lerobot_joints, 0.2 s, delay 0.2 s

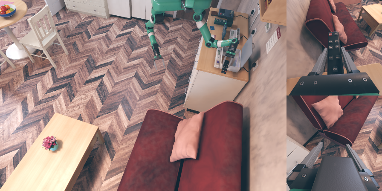R joints -12 -50 115 0 -12 12, 178 -161 840, 78 17 -60, 8 -98 -17, 80. L joints 52 31 91 -125 105 -60, 410 419 1044, 68 -41 -61, -52 -86 0, 45. Torso joints 341. Base. Camera 1529 -517 2269, -57 7 -82, 11 99 1
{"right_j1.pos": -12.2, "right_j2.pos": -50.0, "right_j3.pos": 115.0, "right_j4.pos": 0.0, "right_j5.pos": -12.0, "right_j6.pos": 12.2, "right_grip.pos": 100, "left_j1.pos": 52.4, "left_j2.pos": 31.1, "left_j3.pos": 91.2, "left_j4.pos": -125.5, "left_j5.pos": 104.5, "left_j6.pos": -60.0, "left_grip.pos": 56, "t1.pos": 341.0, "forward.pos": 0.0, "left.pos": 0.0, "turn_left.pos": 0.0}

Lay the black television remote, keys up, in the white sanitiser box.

{"right_j1.pos": -13.5, "right_j2.pos": -50.0, "right_j3.pos": 115.0, "right_j4.pos": -5.7, "right_j5.pos": -12.0, "right_j6.pos": 18.5, "right_grip.pos": 100, "left_j1.pos": 52.3, "left_j2.pos": 31.0, "left_j3.pos": 91.3, "left_j4.pos": -125.5, "left_j5.pos": 104.4, "left_j6.pos": -59.9, "left_grip.pos": 44, "t1.pos": 341.0, "forward.pos": -70.7, "left.pos": 58.4, "turn_left.pos": 6.3}
